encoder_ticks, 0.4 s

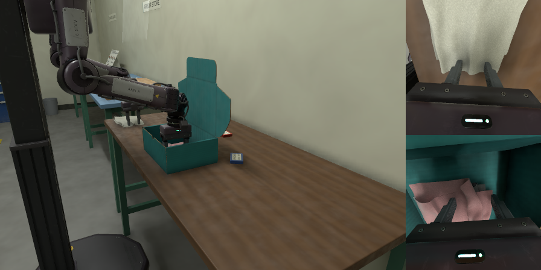R joints -8 11 -8 85 -37 -74 -45, 359 -195 25, -4 0 -100, -100 -1 4, 70. L joints -10 26 2 79 -53 -57 -39, 343 348 15, 0 0 -100, 100 1 0, 44. Torso joints 944. Base. Camera -15 -1102 446, 45 83 -33, 88 -48 0
1956,2169,1953,3010,1628,1204,1537,70,1929,2343,2070,2950,1449,1403,1607,44,944,0,0,2048

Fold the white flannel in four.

1958,2167,1953,3008,1627,1202,1537,70,1930,2344,2062,2945,1457,1401,1604,33,944,0,0,2048
